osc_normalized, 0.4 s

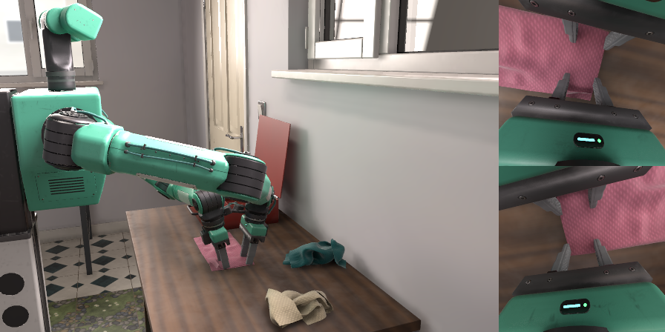R 542 -104 17, -21 4 -98, 1 100 4, 47. L 466 -102 17, 20 3 -98, 1 -100 -3, 47. Base. Camera 130 -1332 618, 32 92 -23, 94 -33 -2

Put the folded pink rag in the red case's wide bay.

[-0.002, 0.026, 0.003, -0.005, -0.003, 0.001, 0.40, 0.000, 0.022, -0.002, -0.003, 0.005, 0.011, 0.40, 0.000, 0.000, 0.000]
